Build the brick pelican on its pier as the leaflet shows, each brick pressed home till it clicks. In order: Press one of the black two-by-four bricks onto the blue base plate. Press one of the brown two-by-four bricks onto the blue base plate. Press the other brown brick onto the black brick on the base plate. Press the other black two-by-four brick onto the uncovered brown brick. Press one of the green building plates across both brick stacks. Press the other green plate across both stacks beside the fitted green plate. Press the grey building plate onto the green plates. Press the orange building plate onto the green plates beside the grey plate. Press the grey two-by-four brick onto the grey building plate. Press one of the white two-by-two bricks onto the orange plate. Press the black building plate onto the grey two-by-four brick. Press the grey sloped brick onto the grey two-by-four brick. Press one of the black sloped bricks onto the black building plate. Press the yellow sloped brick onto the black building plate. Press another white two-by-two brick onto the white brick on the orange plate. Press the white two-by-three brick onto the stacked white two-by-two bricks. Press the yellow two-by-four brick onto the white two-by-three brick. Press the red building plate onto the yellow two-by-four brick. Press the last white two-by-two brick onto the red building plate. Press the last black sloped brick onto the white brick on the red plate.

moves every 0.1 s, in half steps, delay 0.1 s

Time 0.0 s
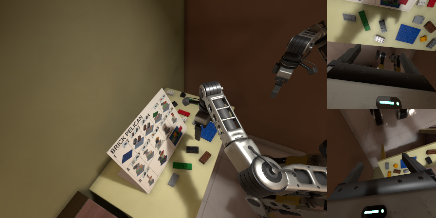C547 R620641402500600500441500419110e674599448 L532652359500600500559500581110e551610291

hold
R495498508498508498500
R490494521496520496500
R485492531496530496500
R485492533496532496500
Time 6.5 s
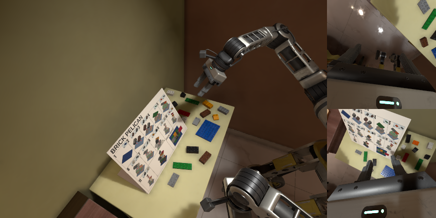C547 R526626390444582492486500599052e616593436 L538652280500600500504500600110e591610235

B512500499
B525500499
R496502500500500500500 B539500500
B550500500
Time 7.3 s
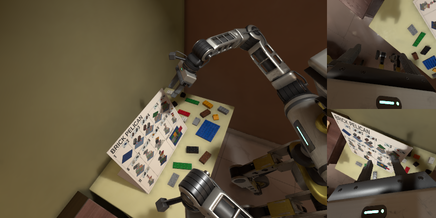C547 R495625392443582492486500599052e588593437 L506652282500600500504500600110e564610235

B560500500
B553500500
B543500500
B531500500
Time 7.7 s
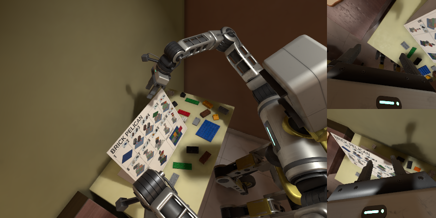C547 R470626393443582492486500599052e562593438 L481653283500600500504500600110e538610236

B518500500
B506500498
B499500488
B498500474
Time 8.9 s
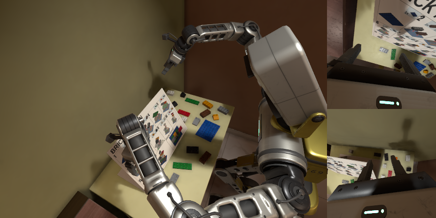C547 R493626437444582512521500598052e590593449 L466652330500600500538500592110e503610266

R498500498 B500500453
B500500467
R498500498 L498500498 B500500483
R498500498
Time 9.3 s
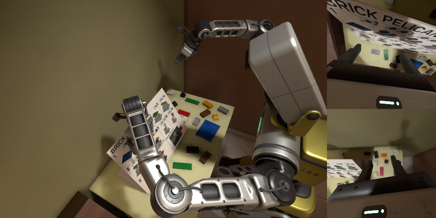C547 R507626450446582519533500594052e607593450 L467652347500600500549500587110e494610281

R496500498 L498500496
R498500498
hold
hold
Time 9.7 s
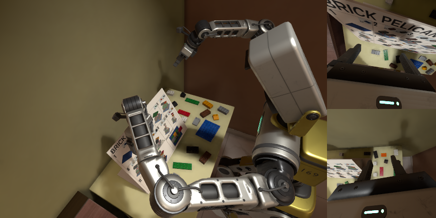C547 R507626450446582519533500594052e607593450 L467652347500600500549500587110e494610281

hold
R498502500
R492518497
R482536494
R475552492500498498500
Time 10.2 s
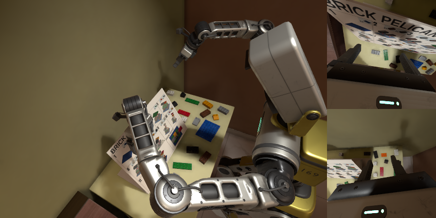C547 R506628450446582519533500594052e607593450 L467652347500600500549500587110e494610281

R469562491
R463576490498498498500
R459588488498498498500
R457594486498498496500
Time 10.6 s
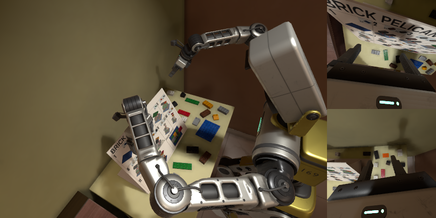C547 R499642448447583518532500595052e600597450 L467652347500600500549500587110e494610281

R457596486e447524491
R457596488498498498500
R459594486498496498500
R459594488498498496500
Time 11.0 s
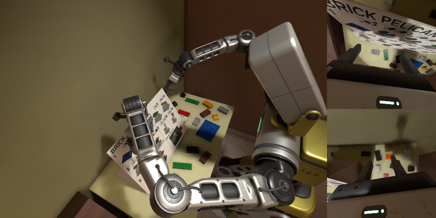C547 R490663445449585516530500595052e589603449 L467652347500600500549500587110e494610281

R461596488500498496500
R461596488500498498500
R465594489498498498500
R469584491
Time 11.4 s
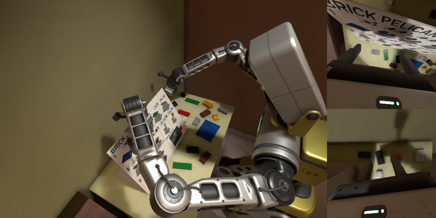C547 R481683442451586515529500596052e577613446 L467652347500600500549500587110e494610281

R475570492500498500500
R482550494
R488532497
R494516499500500500500
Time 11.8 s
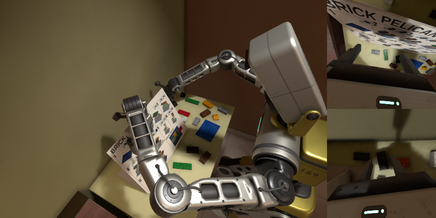C547 R476697440452586514528500596052e570623442 L467652347500600500549500587110e494610281

Re494498495
hold
R500498500
R500502500
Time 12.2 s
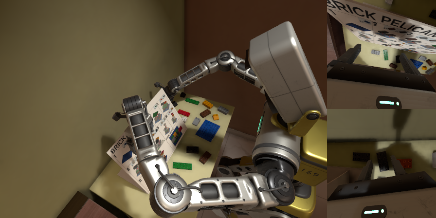C547 R476698440452586514528500596052e569623441 L467652347500600500549500587110e494610281

R502516500
R502530500
R500536500
R500532500
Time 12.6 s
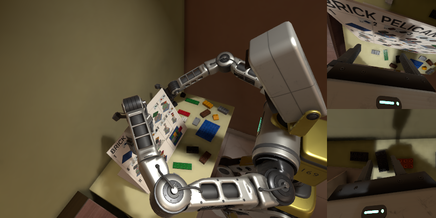C547 R476702440452586514528500596052e568625441 L467652347500600500549500587110e494610281

R500524500
R500514500
R500506500
hold
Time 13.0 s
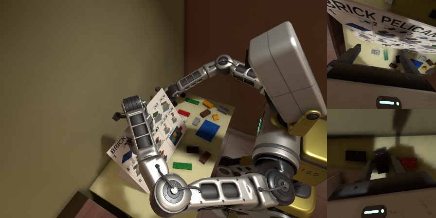C547 R476707440452586514528500596052e568628440 L467652347500600500549500587110e494610281

hold
R500500500500500498460
R500500500500500498460
R500500500500500500463
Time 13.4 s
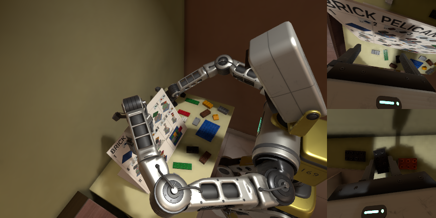C547 R476707440452587514528500596031e567628440 L467652347500600500549500587110e494610281

R500500500
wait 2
R500486498500496500500
R504470496500488500500
R519456488500468500500
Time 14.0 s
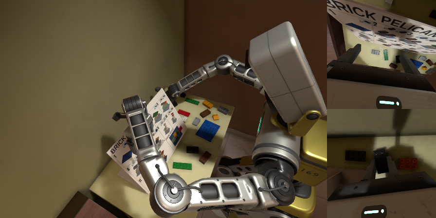C547 R476706440452587514527500596030e568628440 L467652347500600500549500587110e494610281

R538454476498450500500
R553460467498438500500
R562470460500432500500
R564480458500430500500
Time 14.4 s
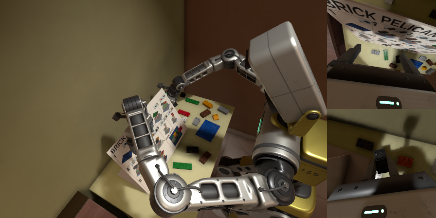C547 R483697436450587498495500600030e578624448 L467652347500600500549500587110e494610281

R566488460498432500500
R566494462498432498500
R566496462500430500500
R566496462500430500500
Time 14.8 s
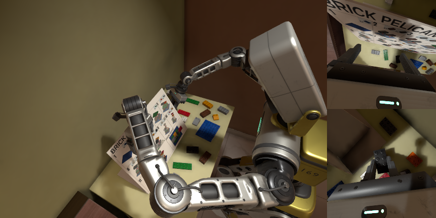C547 R497694428457587474448500585030e589627455 L467652347500600500549500587110e494610281

R568498464500430500500e521508508
R566500466500430498500
R565500468500430500500
R567500468498432500500
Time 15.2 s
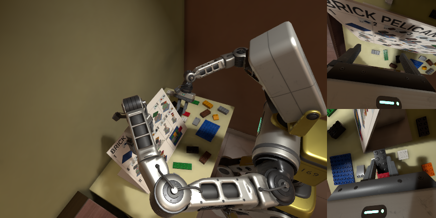C547 R511693420475587457413500549030e594630457 L467652347500600500549500587110e494610281

R567502470500432500500
R567504470500430498500
R567504470500430500500
R571504471500432500500
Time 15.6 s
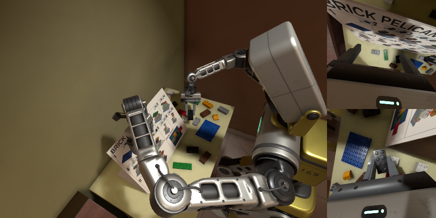C547 R526693414500587450400500501030e595632457 L467652347500600500549500587110e494610281

R573506471500432500500e492496499
R573510473500432500500
R571514473500432498500
R567522476500438498500
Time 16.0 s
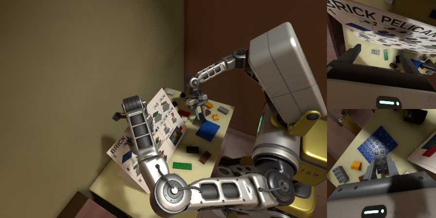C547 R541695407523587456412500452030e594632457 L467652347500600500549500587110e494610281

R556528479500446500500
R537528487500462500500
R519524494500476500500
R506514499
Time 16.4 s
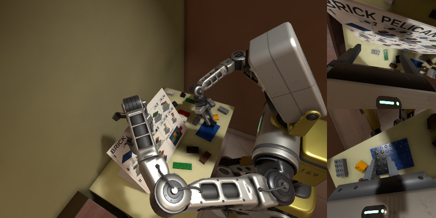C547 R553700403539587469437500422030e591634456 L467652347500600500549500587110e494610281

R502504500500496500500
R500500500500500500500
hold
R498502500
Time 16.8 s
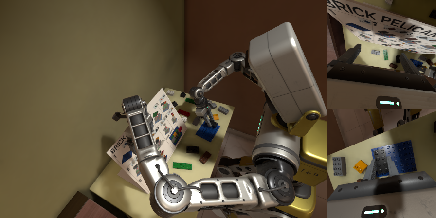C547 R554702403541587471441500419030e591635456 L467652347500600500549500587110e494610281

R496506500
R496512498
R498514498
R500512500
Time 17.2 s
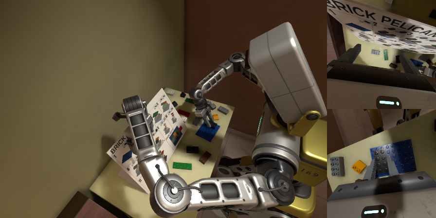C547 R553703403541587471441500419030e590636455 L467652347500600500549500587110e494610281

R500508500
hold
hold
R500510500
R500516500e494498497
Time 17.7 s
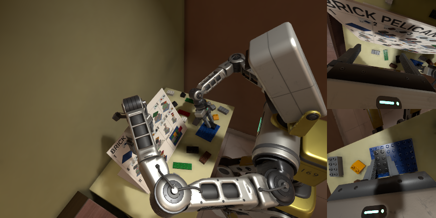C547 R553704403541587471441500419030e590637455 L467652347500600500549500587110e494610281

R500524500e496506498
R500526500e496508498
R502530500502500496500e492516495
R502534500e492518495
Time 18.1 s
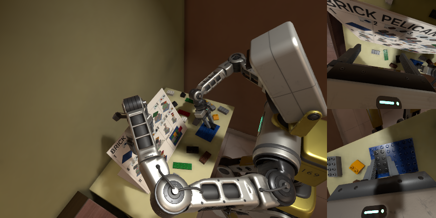C547 R553705403540587470441500419030e589636455 L467652347500600500549500587110e494610281

R504534500500502500500e498514498
R498502502500500500500
hold
hold
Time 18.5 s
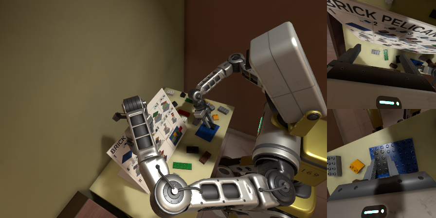C547 R552705403541586470441500419030e588636454 L467653347500600500549500587110e494610281

hold
hold
R500502500500500500510
R500502500500500500509
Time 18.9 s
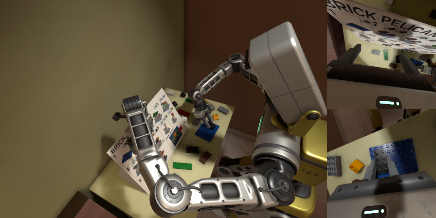C547 R552705403541586470441500419031e588636454 L467652347500600500549500587110e494610281

hold
hold
R500496500
R500488500
R500476502
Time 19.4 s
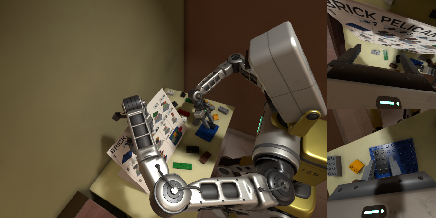C547 R552705403541586470441500419039e588636454 L467652347500600500549500587110e494610281

R499464506503506506500
R497458514511512513500
R495468536518518520500
R493484556524524526540
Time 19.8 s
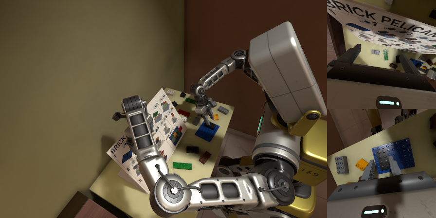C547 R552698405534590473437500422039e592632456 L467652347500600500549500587110e494610281

R493498570529530529540
R493506574531532529526
R493512570530528527500
R494514560526522521500
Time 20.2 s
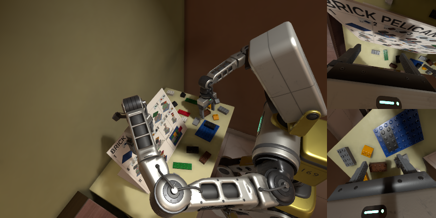C547 R550697420510599488422500438083e605629460 L467652347500600500549500587110e494610281

R496512542519516514500
R498508526511510507500
R501506512506504503500
hold
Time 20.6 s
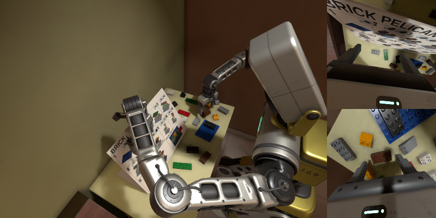C547 R549699428500600499416500446083e612629461 L467652347500600500549500587110e494610281

hold
R500502500
R498514500
R498528500
R498534500
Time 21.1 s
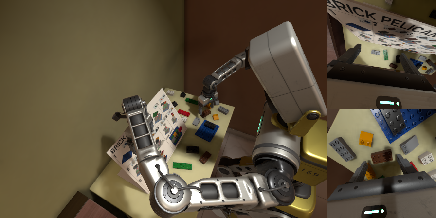C547 R549701428500600500416500446083e611629461 L467652347500600500549500587110e494610281

R498530500500498500500
R500522500
R500514500
R500506500
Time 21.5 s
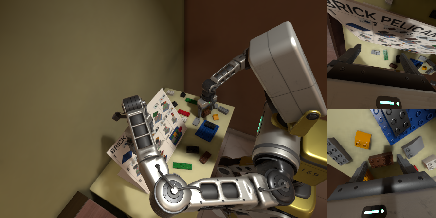C547 R549707428500600500416500446083e610632461 L467652347500600500549500587110e494610281

hold
R500500500500500500460
R500500500500500500460
R500500500500500500460
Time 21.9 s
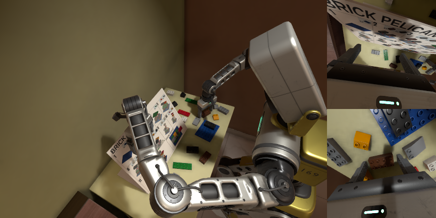C547 R549708428500600500416500446078e610632461 L467652347500600500549500587110e494610281

R500500500500500500490
R500500500500500500490
R500500500500500500490
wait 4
R500486500500504500500e498488500
R498470496500512500500
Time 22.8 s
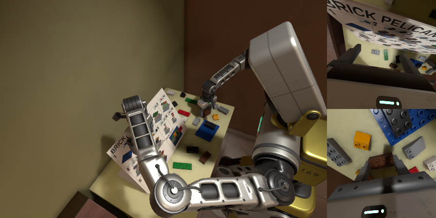C547 R549708428500600500416500446062e610632461 L467652347500600500549500587110e494610281

R496452482500528500500
R495446465500546500500
R491452447500558500500
R486470432500562500500
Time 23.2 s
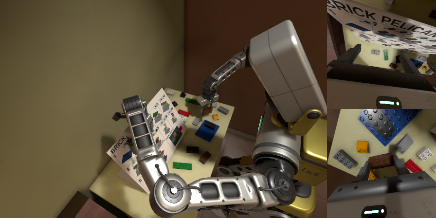C547 R548698423500600500405500469062e609628461 L467652347500600500549500587110e494610281

R485484424500564500500e437488484
R487494422500566500500e435490482
R487498424500566500500e434496478
R485502422498566500500e434500476
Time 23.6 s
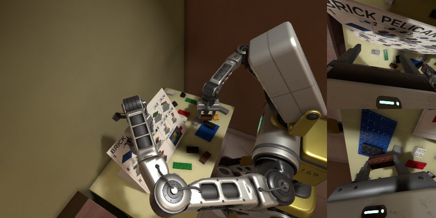C547 R545695407500600501401500515062e597626458 L467652347500600500549500587110e494610281

R487508426498560500500
R488512435500552500500
R490516455500536500500
R495516473500522500500
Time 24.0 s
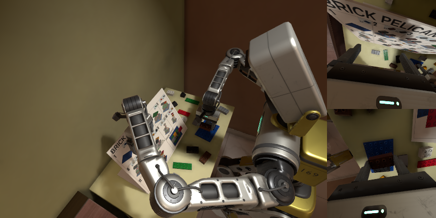C547 R543696392501600501415500553062e583627452 L467652347500600500549500587110e494610281

R497512490500512502500
hold
R502500500498500500500
hold
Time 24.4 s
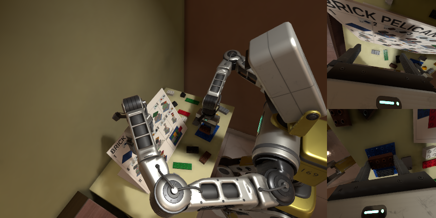C547 R542698390500600500419500559062e579628450 L467652347500600500549500587110e494610281

R500500500
R500502500
R500512500
R500522500
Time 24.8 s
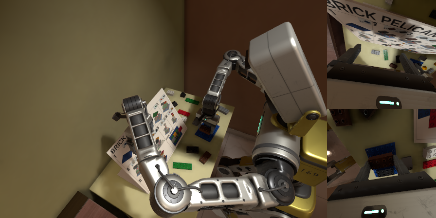C547 R542699390500600500419500559062e580628450 L467652347500600500549500587110e494610281

R500528502
R500528502
R500524500
R500514500
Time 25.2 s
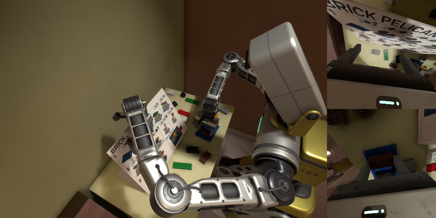C547 R542704390500600500419500559062e579631450 L467652347500600500549500587110e494610281

R500506500
hold
hold
R500510500
R500518500
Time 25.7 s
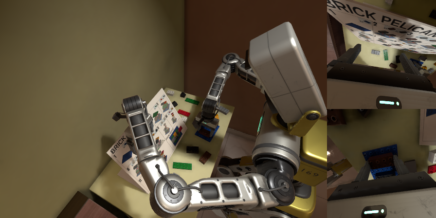C547 R542705390500600500419500559062e579632450 L467652347500600500549500587110e494610281

R500524500
R500528500500500498500
R500530500500500496500
R502534500
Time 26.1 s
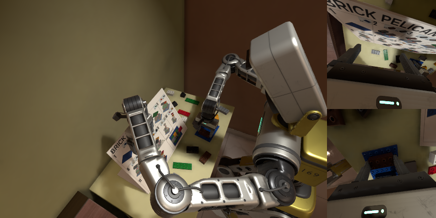C547 R542706390500600500419500559062e579633449 L467652347500600500550500587110e494610281

R504534502500500500500
R504532502500500504500
R504518502500500502500
R504506502500500500500
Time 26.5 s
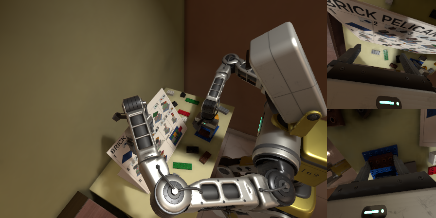C547 R542706390500600500419500559062e579633449 L467652347500600500549500587110e494610281

R504502502
hold
hold
hold
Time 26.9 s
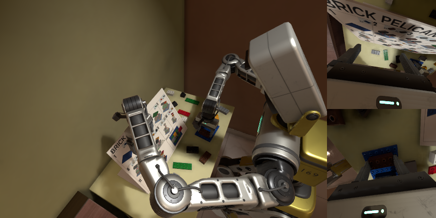C547 R542706390500600500419500558062e579633450 L467652347500600500549500587110e494610281

R500502500500500498510
R500502500500500498509
hold
hold
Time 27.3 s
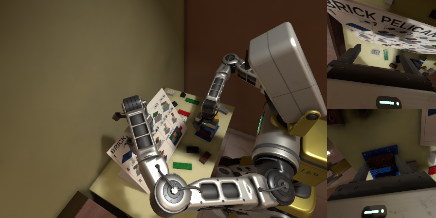C547 R542707390501600500419501559071e579633449 L467652347500600500549500587110e494610281

R500498500
R500486500
R500474498
R497468490
R496470476500504500500e481480488
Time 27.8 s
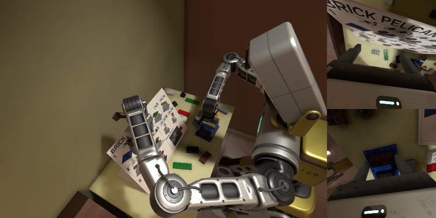C547 R542703390500600500419500559071e579632450 L467652347500600500549500587110e494610281

R491480447500506500500e455486466
R486492418500510500474
R484500398500512500500
R482498394500514502500
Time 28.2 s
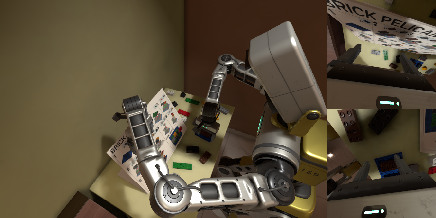C547 R540699377500600500422500563053e571630443 L466653347500600500549500587110e494610281

R483502400500512500500
R484502414500510500500
R490502437500506500500
R494500461
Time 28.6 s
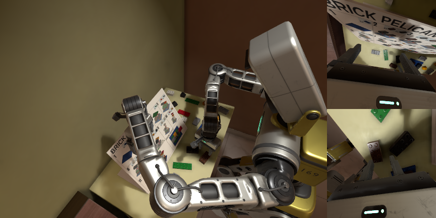C547 R537700357500600500428500569045e556632427 L467652347500600500549500587110e494610281

R498500484
hold
R500500500
R500500500500502500500
hold
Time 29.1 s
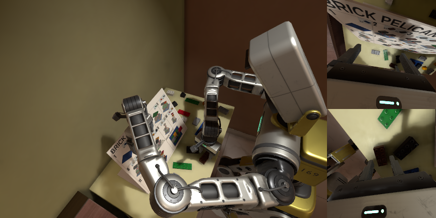C547 R536700353500600500428500569045e554632422 L467652347500600500549500587110e494610281

hold
R500516500500500500506
R500530500
R500534500
